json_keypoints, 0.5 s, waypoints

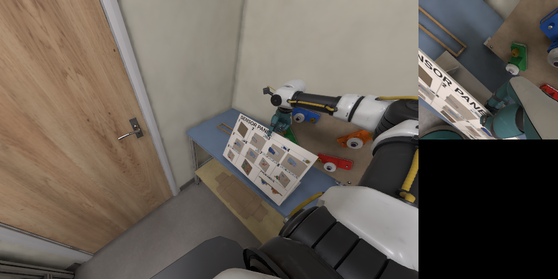R 373 -569 1102, -11 49 -86, 22 -84 -50, 0, tips 14 40 124, 19 53 125, 6 51 124, -10 43 56, -22 42 51. Base. Head -30 42. Camera 64 -49 1544, 64 -37 -67, -50 -87 0
{"arm": {"points": [386.0, -627.8, 1205.2, 371.0, -560.4, 1106.5, 375.3, -577.1, 1096.5], "thumb": [14.5, 40.2, 123.6], "index": [19.0, 52.9, 124.6], "middle": [6.2, 51.3, 124.4], "ring": [-10.1, 43.1, 55.9], "little": [-22.1, 42.2, 50.8]}, "base": [0.0, 0.0, 0.000], "head": [-0.521, 0.732]}

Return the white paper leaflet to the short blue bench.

{"arm": {"points": [386.0, -628.1, 1192.7, 371.1, -560.5, 1094.2, 375.4, -577.2, 1084.1], "thumb": [16.6, 74.1, 104.6], "index": [19.6, 36.9, 116.7], "middle": [4.4, 34.5, 114.1], "ring": [-10.2, 43.4, 55.8], "little": [-21.7, 42.2, 50.7]}, "base": [0.0, -0.1, 0.000]}
